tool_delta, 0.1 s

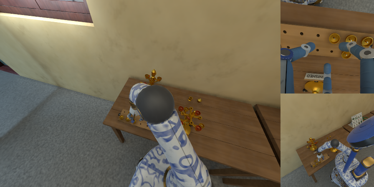R -28 707 347, 1 100 0, -75 0 66, 58, tips 0 -37 147, 32 18 146, -32 19 147. Base. Camera 829, 0 78 63, 100 0 0

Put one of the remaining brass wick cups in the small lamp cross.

R512518543499501498499t500500500i500500500m500500500 B500500500
